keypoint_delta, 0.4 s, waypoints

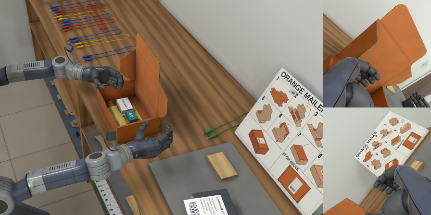R 26 958 1013, 31 0 95, 95 0 -31, 52, tips 15 13 125, 21 80 126, 4 81 126, -12 81 122, -28 83 110. L -143 981 1257, 52 0 -85, -85 0 -52, 52, tips 15 -13 124, 21 -80 125, 4 -80 125, -12 -81 121, -27 -83 109. Base. Camera 1925, 3 65 76, 100 -4 0

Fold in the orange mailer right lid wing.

R560508539493502501502502501t500499500i500500500m500500500r500500500l500499500 L502526495504500503496501498t500500500m500499500l499500500 B500500500
